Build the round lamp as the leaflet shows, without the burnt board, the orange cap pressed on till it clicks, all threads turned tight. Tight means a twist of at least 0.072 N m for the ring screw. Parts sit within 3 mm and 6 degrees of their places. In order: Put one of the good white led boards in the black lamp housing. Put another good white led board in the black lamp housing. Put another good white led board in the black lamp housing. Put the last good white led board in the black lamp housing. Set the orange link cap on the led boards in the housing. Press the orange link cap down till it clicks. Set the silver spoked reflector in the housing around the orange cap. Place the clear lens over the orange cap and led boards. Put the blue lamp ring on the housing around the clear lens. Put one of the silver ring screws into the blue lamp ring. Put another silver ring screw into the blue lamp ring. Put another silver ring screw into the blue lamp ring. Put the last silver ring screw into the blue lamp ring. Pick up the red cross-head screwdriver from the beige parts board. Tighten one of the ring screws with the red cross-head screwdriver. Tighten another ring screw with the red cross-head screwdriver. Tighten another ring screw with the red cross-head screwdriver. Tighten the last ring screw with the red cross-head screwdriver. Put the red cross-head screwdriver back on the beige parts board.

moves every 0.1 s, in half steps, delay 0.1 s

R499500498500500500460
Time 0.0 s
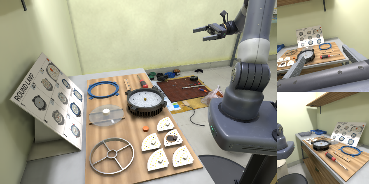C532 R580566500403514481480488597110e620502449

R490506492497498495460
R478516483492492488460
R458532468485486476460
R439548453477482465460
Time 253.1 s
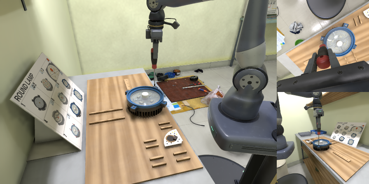C532 R518578453499600500521500402031e591494417

R503498498500388500500
R503498498501388502500
R502500499501388502500
R502500499500394500500
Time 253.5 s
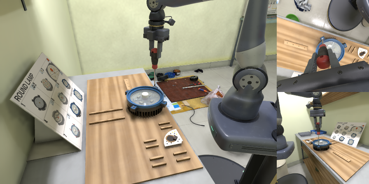C532 R518578452499600499587500450031e591493417

R503506501500432500500
R503512501500476500500
hold
hold
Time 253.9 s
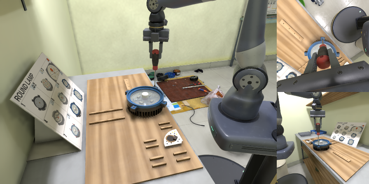C532 R518579452500600499598500478031e591494417

R500502500500548500500
R498502501500596500500
R498502501500614500500
R498502501500616500500
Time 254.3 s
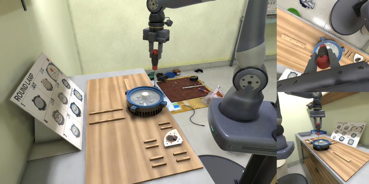C532 R518579452500600500572500430031e591494417

R499502503500616500500
R499502503498616501500
R500502504498618501500
R499502503500618500500
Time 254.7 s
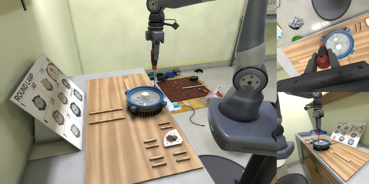C532 R518579453499600500495500400031e591494417

R501502502500618500500
R502502503500616500500
R502502503498616501500
R502502503500610500500
